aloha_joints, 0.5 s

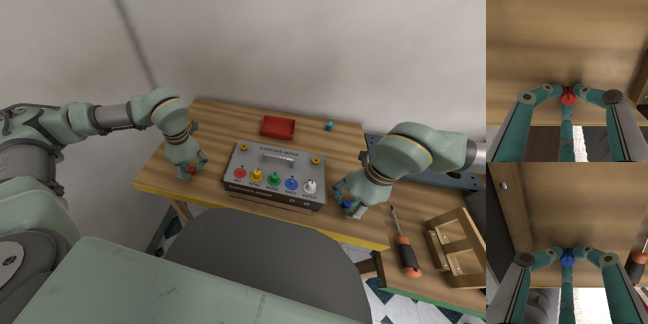R joints 98 49 -107 130 -121 94 -8, 380 -212 16, 0 0 -100, -50 -87 0, 19, tips 0 -17 147, 15 10 146, -15 9 146. L joints 75 60 -77 129 -135 116 -30, 377 270 15, 0 0 -100, 50 -86 0, 19, tips 0 19 146, 14 -9 146, -14 -9 146. Torso joints 259. Base. Camera 98 20 487, 59 16 -79, 25 -97 0
[1.304, 1.040, -1.351, 2.258, -2.360, 2.021, -0.519, 0.13, 0.000, 0.019, 0.146, 0.014, -0.009, 0.146, -0.014, -0.009, 0.146, 1.705, 0.860, -1.859, 2.261, -2.117, 1.641, -0.145, 0.13, 0.000, -0.017, 0.147, 0.015, 0.010, 0.146, -0.015, 0.009, 0.146, 0.259, 0.000, 0.000, 0.000]

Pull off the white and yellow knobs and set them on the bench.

[1.384, 1.037, -1.330, 2.265, -2.310, 2.089, -0.542, 0.23, 0.000, 0.025, 0.146, 0.020, -0.012, 0.146, -0.022, -0.013, 0.147, 1.750, 0.864, -1.839, 2.267, -2.074, 1.673, -0.166, 0.24, 0.000, -0.025, 0.147, 0.021, 0.013, 0.146, -0.022, 0.012, 0.146, 0.259, 0.000, 0.000, 0.000]
